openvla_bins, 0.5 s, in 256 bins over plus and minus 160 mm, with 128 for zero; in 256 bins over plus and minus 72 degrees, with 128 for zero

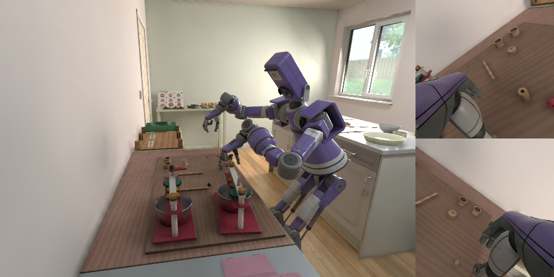R 24 -55 1460, 1 96 27, -98 5 -17, 38, tips 15 20 124, 24 73 125, 6 73 126, -10 40 66. L 113 130 1207, 1 96 29, 98 -6 17, 62, tips 15 7 125, 15 -98 125, 6 -43 74, -10 -40 66. Base. Camera 542, 0 -96 -28

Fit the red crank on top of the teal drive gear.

128 128 128 128 128 128 101 128 128 128 128 128 128 128 128 128 128 128 128 127 120 148 134 162 131 105 128 116 129 129 140 129 128 128 126 128 128 126 128 128 128
